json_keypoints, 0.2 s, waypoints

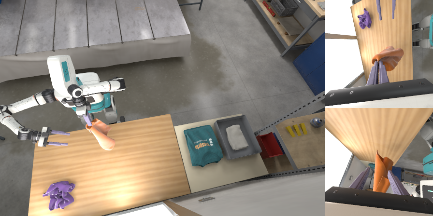R 427 -114 306, 16 85 -50, -99 14 -8, 69. L 429 116 522, 37 0 -93, -93 -1 -37, 4. Base. Camera 912 434 1592, -42 14 -90, 21 98 5
{"right": {"points": [407.3, -216.6, 365.3, 470.3, -120.4, 309.3, 382.9, -108.0, 302.2]}, "left": {"points": [384.1, 116.6, 633.4, 417.5, 116.0, 517.5, 440.1, 116.1, 526.6]}, "base": [0.0, 0.0, 0.000]}

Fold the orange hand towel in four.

{"right": {"points": [406.4, -217.9, 365.1, 469.7, -121.7, 309.4, 382.2, -109.2, 302.1]}, "left": {"points": [384.0, 115.5, 633.7, 417.4, 115.1, 517.9, 439.8, 115.3, 526.8]}, "base": [0.0, 0.0, 0.016]}
